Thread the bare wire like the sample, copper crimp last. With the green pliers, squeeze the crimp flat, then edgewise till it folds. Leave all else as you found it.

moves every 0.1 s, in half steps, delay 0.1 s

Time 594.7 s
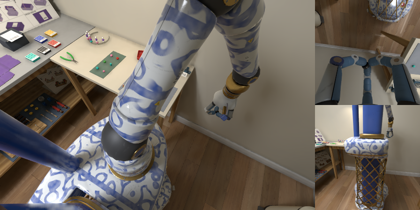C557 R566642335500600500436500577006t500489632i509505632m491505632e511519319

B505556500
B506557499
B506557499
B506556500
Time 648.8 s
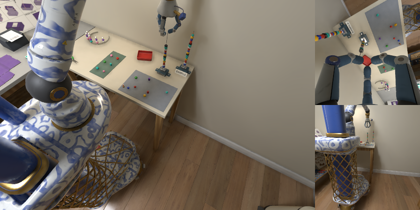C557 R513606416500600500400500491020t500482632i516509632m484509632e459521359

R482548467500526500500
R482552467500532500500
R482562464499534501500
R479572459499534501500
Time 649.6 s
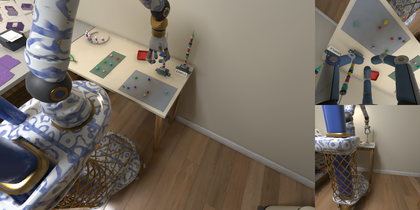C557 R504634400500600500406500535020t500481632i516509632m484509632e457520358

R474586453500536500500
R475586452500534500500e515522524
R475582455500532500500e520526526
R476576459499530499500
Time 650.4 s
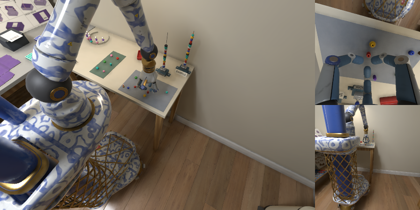C557 R495666383500600500431500572020t500481632i516509632m484509632e466529365

hold
hold
hold
hold
R499510501t500501500
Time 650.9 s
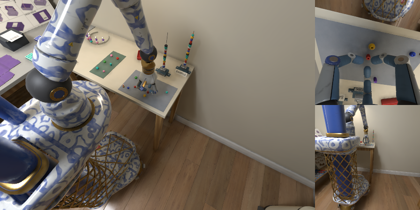C557 R495667382500600500432500573020t500481632i516509632m484509632e467530365

R497520500t500504499i496498498m504498498
R499524501t500502500i498499500m502499500
R500524500t500503499i495498498m505498498
R500522500t500500501i500500501m500500501
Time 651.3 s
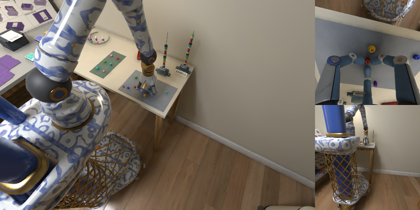C557 R495672382500600500432500573015t500484632i513507631m487507631e470533367

R500516500
R500508500
hold
hold
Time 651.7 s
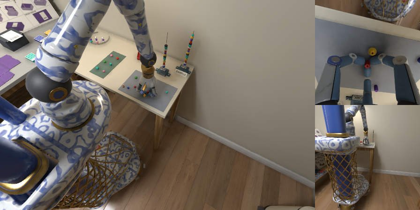C557 R495674382500600500432500573014t500485632i513507632m487507632e471535368

Rt500504501i497498501m504498501
R500504500
Rt500504500i496498500
Rt500500499i499500499m501499499
Rt500501499i497499498m502499498
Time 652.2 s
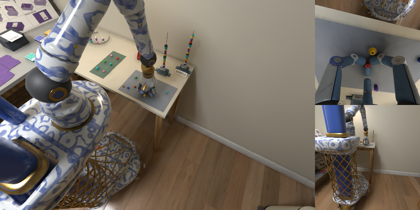C557 R495674383500600500432500573010t500487633i512507633m489507633e471535368

Rt500501499
R499504499i498499499
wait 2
Rt500503499i496498498m504497498
R499500499t500505497i493496495m507496495
R499484499
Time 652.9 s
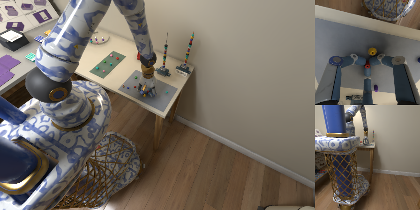C557 R495674382500600500432500573009t500488632i511506632m489506632e471535368

R499462501
R503438509i493496496
R508422520
R512416533
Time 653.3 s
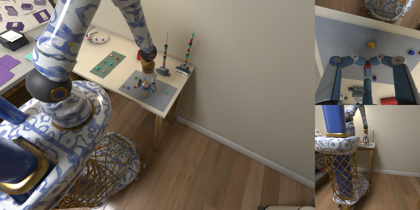C557 R495662384500600500432500573008t500488632i511506631m490506631e464527364

R517414543
R518414547
R518414550e463480494
R519416548
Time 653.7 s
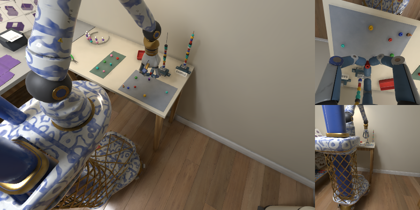C557 R498645393500600500432500573008t500488632i511506631m490506631e457522362

R519416548
R519416548
R519416548
R521414550
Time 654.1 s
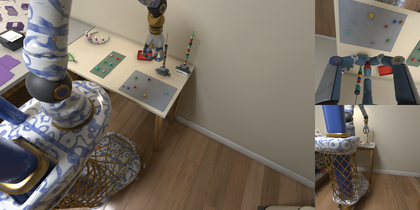C557 R502627404500600500432500573008t500488632i511506631m490506631e451519360

R524418550
R526422553
R533426554
R539438551
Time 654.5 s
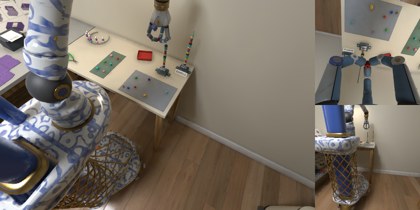C557 R509606416500600500432500573008t500488632i511506631m490506631e452520363

R542454548
R538474539
R531490526
R518500513
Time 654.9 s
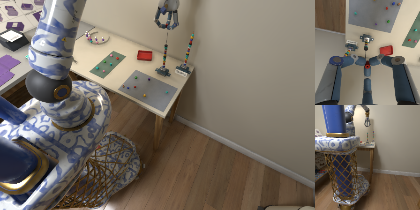C557 R516599424500600500432500573008t500488632i511506631m490506631e458527369

hold
hold
hold
hold
R500512500
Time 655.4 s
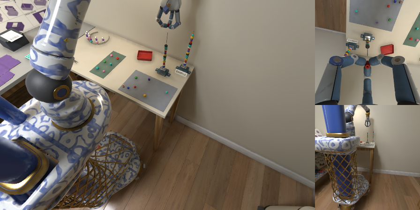C557 R517600425500600500432500573008t500488632i511506631m490506631e459528369

R501522499
R501528499
R500528500
R500526500
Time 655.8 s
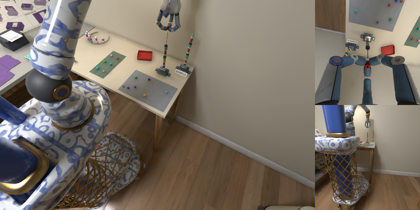C557 R517605425500600500432500573008t500488632i511506631m490506631e460529370

R500524500
R500514500
hold
hold
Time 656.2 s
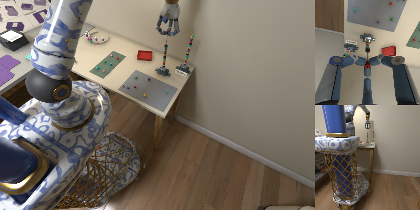C557 R517609425500600500432500573008t500488632i511506631m490506631e460529370

Rt500503498i495497497m505498498
R500498500t500501499i498499499m502499499
Rt500499500i501500500m499500500
Rt500499500i501501500m499501500
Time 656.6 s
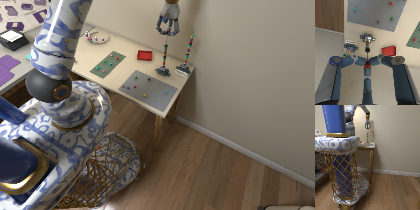C557 R517609425500600500432500573009t500487632i511506632m489506632e460529370

Rt500498500i502501500m498501500
Rt500498500
Rt500497499i503502499m497502499
R501494499t500497500i502501500m498501500
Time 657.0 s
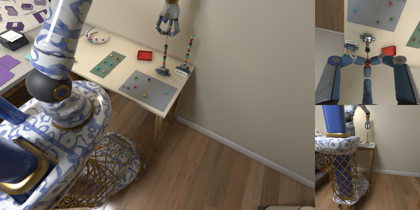C557 R517609425500600500432500573015t500484632i513507632m487507632e460529370

R501478499i502501500m498502500
R496464496i501501501m498501501
R483462489t500499501i501501501
R469476480
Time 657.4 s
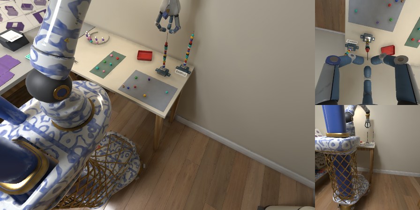C557 R517603424500600500432500573019t500482632i515509632m485509632e459528369

R458510471e462468478
R451540467
R447560463
R445570461
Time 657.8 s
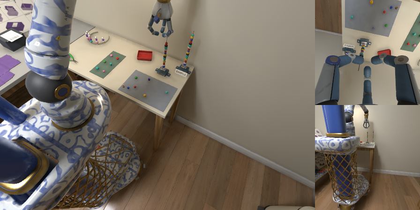C557 R506610417500600500432500573020t500482633i515509632m484509632e451520363

R444574463
R444576463
R447576463
R447576463
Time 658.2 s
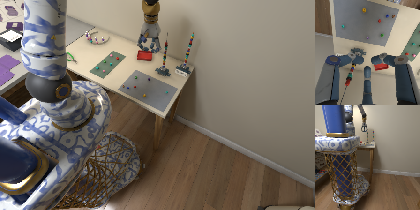C557 R495624409500600500432500573020t500482633i515509632m484509632e447517360

R447576463
R448576464
R448576464
R447576463
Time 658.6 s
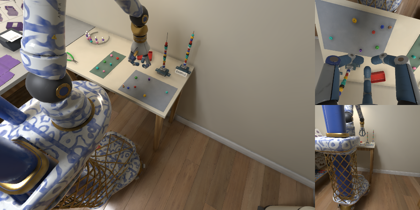C557 R482643400500600500432500573020t500482633i515509632m484509632e447518362

R445576464
R448574464
R452568466
R459560470
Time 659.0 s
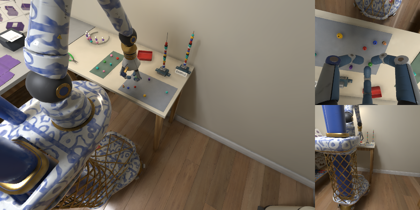C557 R471660392500600500432500573020t500482633i515509632m484509632e449522368

R468544479
R479528487
hold
R499502499
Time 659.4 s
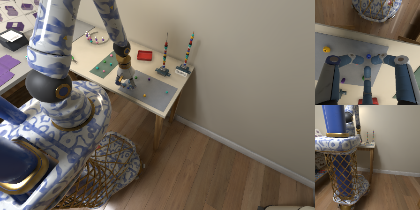C557 R466667388500600500432500573020t500482633i515509632m484509632e452526371

hold
R500500500
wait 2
R499510501t500501500
R497520503t500503498i497498498m503498498
R499524504t500502500i499499500m501499500
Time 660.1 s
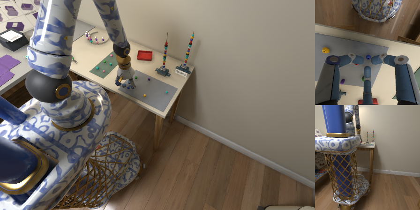C557 R466668388500600500432500573020t500482633i515509632m484509632e452527372

R499524501t500502499i497498498m503498498
R500522500t500504498i494497497m506497497
R500516500t500499501i500500501m500501501
R500508500i502501502
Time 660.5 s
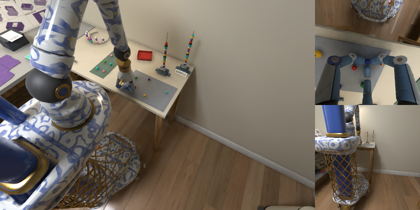C557 R465673389500600500432500573011t500486631i511506630m488506630e455531376

hold
hold
R500502500t500502501i498499501m502499501
Rt500505500i496498500m504498500
hold
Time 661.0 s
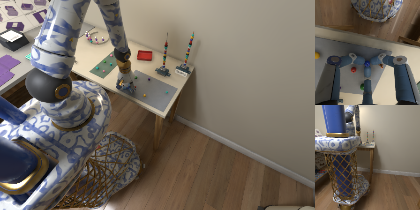C557 R465674389500600500432500573016t500484632i513508632m486508632e456532376

R500504500t500505500i496498500m504497500
Rt500500499i498499499m502498499
Rt500500499i498499498m502498498
hold
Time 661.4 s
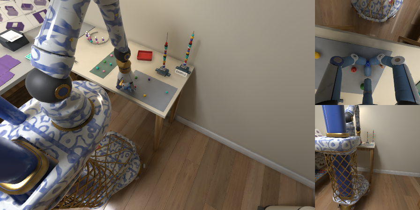C557 R465674389500600500432500573010t500487633i511506633m489507633e456532376

Rt500501499
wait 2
Rt500503499i496498498m504497498
R501498499t500505497i493496495m507496495
R500480500t500506497i492495495m508495495
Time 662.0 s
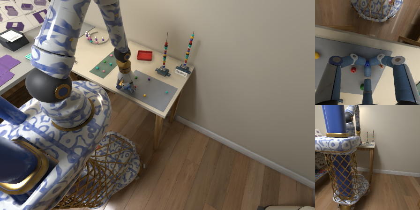C557 R465674389500600500432500573010t500487632i511506632m489507632e456532376

R501458501
R514434509i493496496e461454466
R528420517e458452460
R541418530e466460460
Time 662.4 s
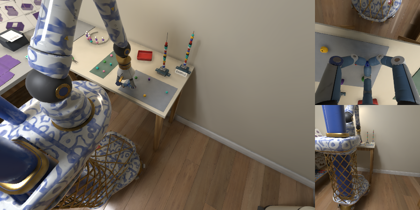C557 R468663390500600500432500573008t500488632i510505631m489506631e449523368

R553420537e478472466
R558418539e485480473
R558418539500500500500e492484477
R559418540e497490483
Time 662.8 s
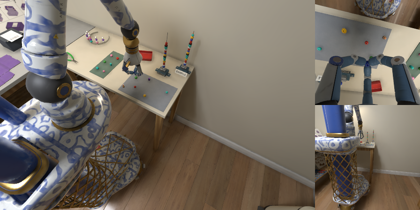C557 R477648397500600500432500573008t500488632i510505632m489506632e445518363

R560420539e501494490
R560420539
R559420537
R558420539
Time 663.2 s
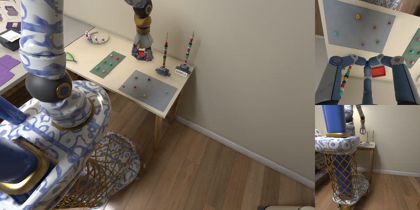C557 R490630406500600500432500573008t500488632i510505632m489506632e445516360

R559422540
R563422542
R563426542
R562436543
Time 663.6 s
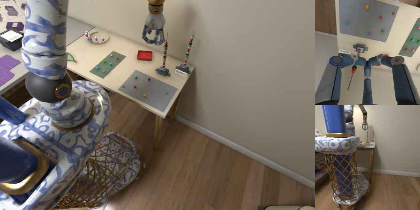C557 R503612415500600500432500573008t500488632i510505632m489506632e449519362

R559448540
R549466533
R535484524
R521496513
